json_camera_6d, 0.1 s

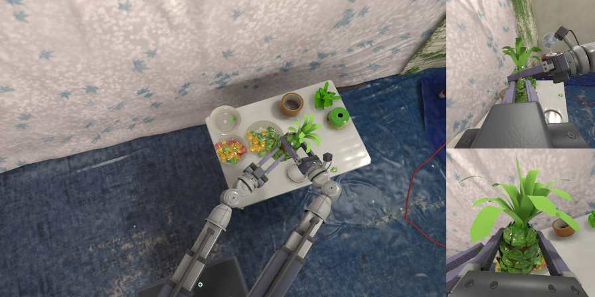R 249 -34 1313, -47 -75 46, 78 -11 62, 68. L 196 20 1270, 72 -62 32, 67 74 -9, 21. Camera 1457, 0 -34 -94
{"right": {"position": [0.249, -0.034, 1.313], "rotation": [0.411, -0.650, -0.640, 0.780, -0.113, 0.616], "gripper": 0.068}, "left": {"position": [0.196, 0.020, 1.270], "rotation": [0.183, -0.279, -0.943, 0.672, 0.736, -0.088], "gripper": 0.021}}

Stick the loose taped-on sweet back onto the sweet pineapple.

{"right": {"position": [0.249, -0.034, 1.312], "rotation": [0.467, -0.662, -0.586, 0.739, -0.071, 0.669], "gripper": 0.029}, "left": {"position": [0.203, 0.015, 1.272], "rotation": [0.206, -0.254, -0.945, 0.664, 0.746, -0.056], "gripper": 0.017}}
